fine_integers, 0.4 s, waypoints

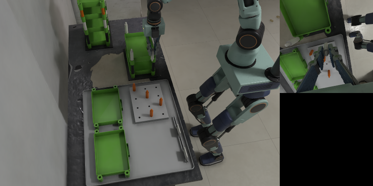R 447 -123 237, 0 0 -100, -100 0 0, 15. Base. Camera 653 800 1128, -9 -60 -80, -99 16 -1
44657,-12338,23750,22214,-22177,68,1543,0,0,0

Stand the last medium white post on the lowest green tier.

42914,-16167,23005,22174,-22149,-50,0,-29,9,-2
